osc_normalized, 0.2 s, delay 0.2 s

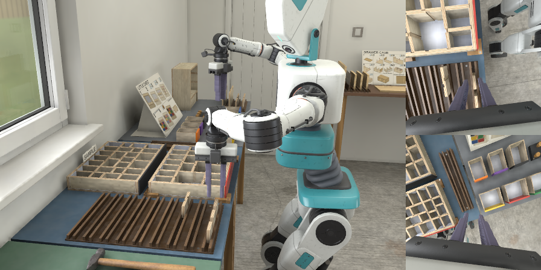R 399 -379 239, 0 0 -100, -45 -89 0, 30. L 323 266 74, 0 0 -100, -100 -7 0, 30. Base. Camera 151 1437 666, 17 -93 -32, -98 -18 0

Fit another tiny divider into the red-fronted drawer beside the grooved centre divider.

[0.000, 0.000, 0.000, 0.000, 0.000, 0.000, 0.52, 0.002, 0.002, -0.001, 0.000, 0.000, 0.000, 0.53, 0.000, 0.000, 0.000]
